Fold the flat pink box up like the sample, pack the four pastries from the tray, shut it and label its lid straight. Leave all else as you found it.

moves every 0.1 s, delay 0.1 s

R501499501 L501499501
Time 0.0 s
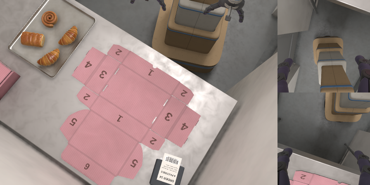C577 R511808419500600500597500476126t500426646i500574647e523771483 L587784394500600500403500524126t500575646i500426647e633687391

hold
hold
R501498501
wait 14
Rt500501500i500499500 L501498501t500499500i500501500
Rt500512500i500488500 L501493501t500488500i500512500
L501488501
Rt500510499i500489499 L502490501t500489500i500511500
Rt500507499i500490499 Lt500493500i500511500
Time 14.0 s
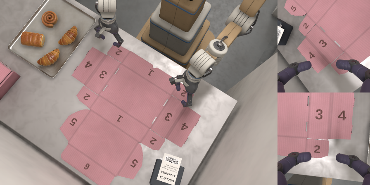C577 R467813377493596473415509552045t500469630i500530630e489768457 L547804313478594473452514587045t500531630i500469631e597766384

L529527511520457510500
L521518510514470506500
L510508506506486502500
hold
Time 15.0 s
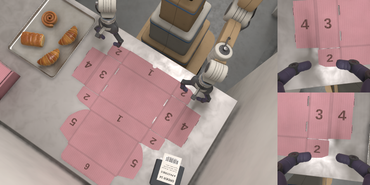C577 R467813377493596473415509552045t500469630i500530630e489768457 L556813317479596483418492557045t500531630i500469631e597767388

hold
hold
hold
R501501501 L500501501
R501508501e500509501 L500508501e499508499
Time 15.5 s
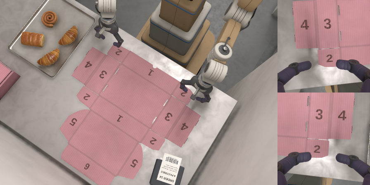C577 R467814377493596473415509552045t500469630i500530630e489768457 L556814317479596483418492557045t500531630i500469631e597767388

R500516501e501518501 L500516502e498517498
R500521502e501523500 L501520502e498522498
R501518501e500521499 L500517501e498520497
R501514501e499517498 L500513500e498516496
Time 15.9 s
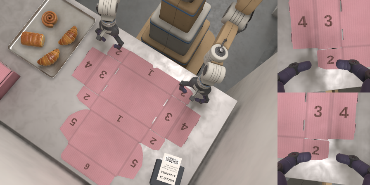C577 R467822377494596473415509552045t500469630i500530630e490776458 L556822317478596483418492557045t500531630i500469631e596775388

Re499508496 Le498507496
L501500501
hold
hold
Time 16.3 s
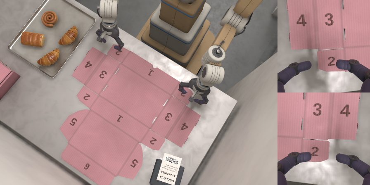C577 R467823377493596473415509552045t500469630i500530630e489779457 L556823317478596483418492557045t500531630i500469631e596777387

hold
R499512499 L500511501
R498525497501501500500 L500524500
R498530497 L500530500500499500500
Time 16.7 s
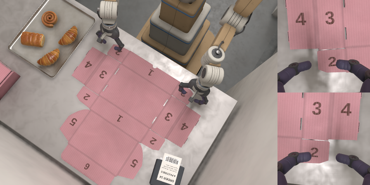C577 R467829376493596474415508553045t500469630i500530630e488778457 L556829317478596483418492557045t500531630i500469631e595777388

R498528497 L501529500
R500525499 L501526501
R501519501 L500519501
R500511501 L501511501500500500500
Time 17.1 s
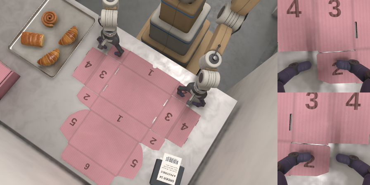C577 R466840375493596474416508553045t500469630i500530630e485778457 L556840316479596483418492556045t500531630i500469631e592776389

hold
hold
R504500498i500501502 L497499504
R508499496 L493499506
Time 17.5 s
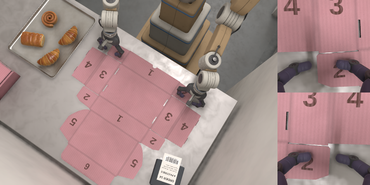C577 R467841375493596474416508553044t500469630i500530629e485778456 L555841317479596483418492556045t500531630i500470630e591776389

R510499495i500501502 L492499507
R509499497i500501502 L493499508
R509499507 L497499514i500499501e507504509
R508500519 L502499522
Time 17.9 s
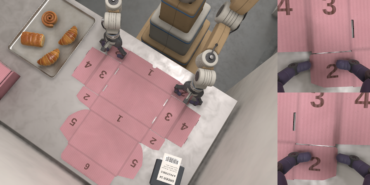C577 R470841374493596474416508553047t500469630i500532631e486778456 L553841320479596483418492556048t500531630i500466630e592777392

R508501525 L505500527i500503501
R507501526 L506500527i500504501
R507501526i500498501 L505500526i500505501
R507501525 L505501526i500506500
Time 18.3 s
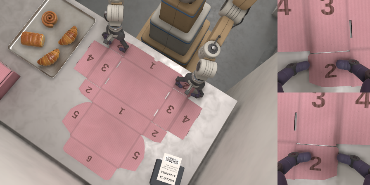C577 R472841384493596474416508553047t500469630i500532631e488780466 L555841330479596483418492556048t500531630i500466631e597780400

R507501525 L505501526i500506500
R507501525i500497501 L505501526i500507500
R507501525 L505501526i500507499
R506501524 L505500525i500507499
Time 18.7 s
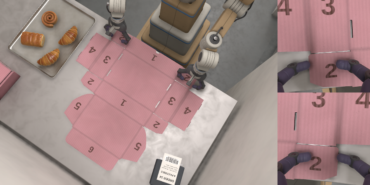C577 R474841394493596474416508553047t500469630i500532631e490782476 L557841339479596482418492556047t500531630i500467631e602781408

R502500518i500496501 L506500515i500507499
R497499511 L506498504i500507499
R497493504 L504492500
R501486498500499500500t500498501i500504504 L500485502499502500500i500502500
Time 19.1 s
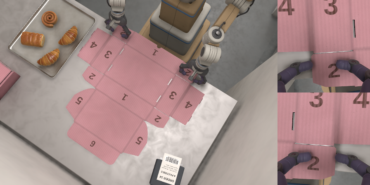C577 R474840399493596474416508553043t500469630i500528632e493782480 L559840343479596483418492556041t500531630i500473630e604781411

R510484477496489502500t500494509i500516515 L495483510495515498500i500498500
R517486456493479504500t500481515i500517513e492499472 L490484519491528496500i500496500
R520487446491475504500t500483513i500515509e489497464 L487485523489535495500
R521487445491474504500i500508503e492495462 L486486523489536494500
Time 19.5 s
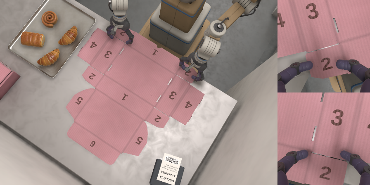C577 R479834383496594465405507530077t500453644i500546645e490781470 L555833349477595480442504581044t500531630i500471630e615782409

R521487444490473504500e493492460 L486486524488536494500
R521488444490473504500 L484486525488536495500
R519489444491474504500 L476490527488536494500
R515492446491476504500 L470496529488535491500
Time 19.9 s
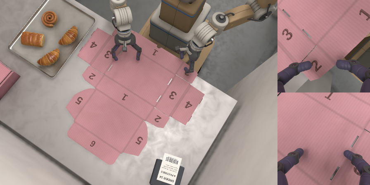C577 R488830358506588454400502491084t500450646i500550647e487776452 L548828360475594475492523597045t500531630i500470630e625781397

R504503452493483501500 L470500528489531491500
R493513458496490499500 L472501526490527492500
R489516469497494499500 L472504526491525493500
R492512485 L469513526491523494500
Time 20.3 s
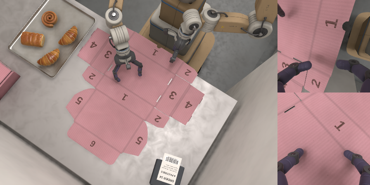C577 R488834340515585450404500472084t500450646i500550647e482765433 L536830370476592470535537586045t500531630i500470630e617777380

R497509498 L472517523493518495500
R500509502 L485509514496509498500
R501507502 L496501505
R501507502501500500500
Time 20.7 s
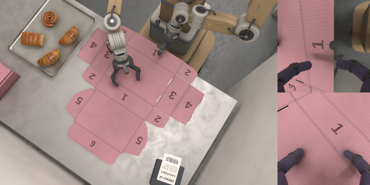C577 R487837338515584448404499472084t500449646i500550646e482763430 L529835376475591467550541576045t500531630i500470630e608776377

L500499499501500500500
hold
hold
Rt500501501
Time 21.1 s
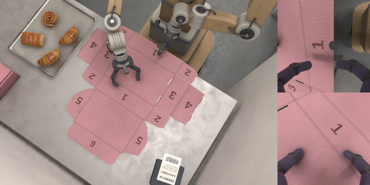C577 R486837338515585449404500472084t500448646i500549646e482762430 L528835376475591468550541577045t500531630i500470630e608777378

hold
Ri500502502
R502507503t500502501
hold
L500500500
hold
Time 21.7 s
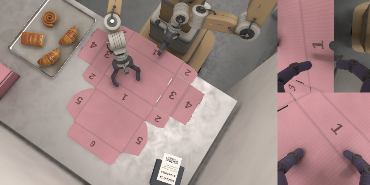C577 R487837338515585449404499472084t500449646i500549647e482762430 L528835376475591468550541577045t500531630i500470630e608777378

Rt500502500i500502501 L500500499
L500510498501501501500
L498524497
Ri500503501 L494522491501501501500
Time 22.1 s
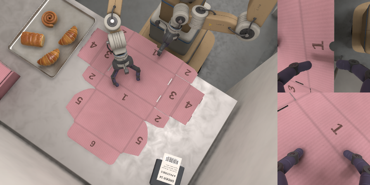C577 R487837338515585449404499472084t500449646i500549647e482762430 L528839375474591469550540577045t500531630i500470630e608777380

Rt500502501 L490510484
L491499486
L496491494
Rt500503501 L499487498
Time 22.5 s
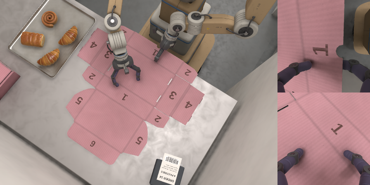C577 R487837338515585449404499472084t500449646i500550647e482762430 L525842370474592469550540577045t500531630i500470630e607778382

L500486498
L499488498500500501500
Rt500502500 L499488498501500502500
L496482494t500497498
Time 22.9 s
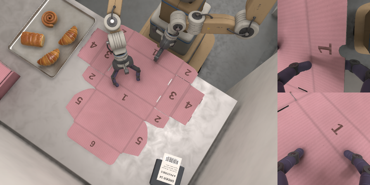C577 R487837338515584449404500471084t500450646i500550647e482762430 L524838370473591470550541576047t500533631i500470630e608778381

L492474489
L488470483
Rt500503500i500498500 L485472478t500493497
Rt500507500i500489500 L486479471
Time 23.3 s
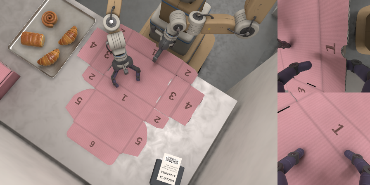C577 R487837338516584449404501471085t500451646i500552647e482761429 L521828364472591470550540577049t500536631i500470630e604778383

Rt500512500i500480499 L489487466t500492497
Rt500515500i500476499 L497496462t500492498
Rt500509500i500482499 L506503459t500492498
Rt500501500i500493500 L511510461t500492498
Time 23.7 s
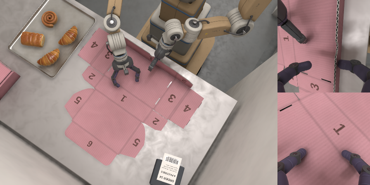C577 R487837337515584448404500472063t500460646i500540646e482761429 L518824350472591471550540577045t500532629i500470630e600777384

Rt500496501i500500501 L512515466t500494499e503498491
Rt500494501i500503501 L512518472t500497500
Rt500493501i500505501 L511519477t500499501
Rt500499498i500501500 L506518485t500501502
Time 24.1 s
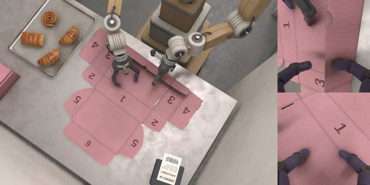C577 R487837337515584448404500472063t500461646i500540647e482762429 L522831337472591471550540577039t500525626i500470630e601776381

L502519489t500503505
Ri500499500 L500517493t500506507
Rt500500499i500499500 L501514496t500509509
Rt500499500 L503506498t500510511
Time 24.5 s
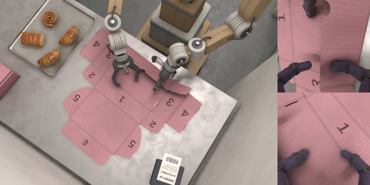C577 R487837338515584448404499471068t500460644i500545646e482761429 L523834334472591471550540577035t500522621i500470630e600776380

L504497501t500511512
L508487507t500512510
L512479515t500511508
Ri500500501 L519476520501495502500t500507504
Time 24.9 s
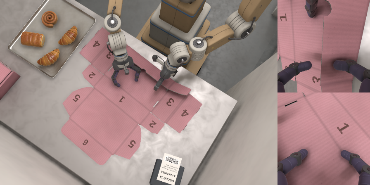C577 R487837338515584449404499471069t500458643i500543646e482762429 L525829336472591471550540577044t500531631i500470630e603778383

L527479522503487504500
L534484523507476508500
L537490525511466512500t500498498
L539495525513460514500t500496497
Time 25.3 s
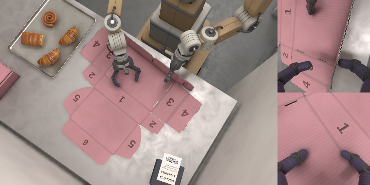C577 R487837338515584448404499471069t500459643i500544646e482762430 L537821345471591470525537589049t500535634i500470630e614781394

Rt500499500 L538497523514459513500
L532504515513460513500
L524512506512460512500t500499499
L520517501512459512500
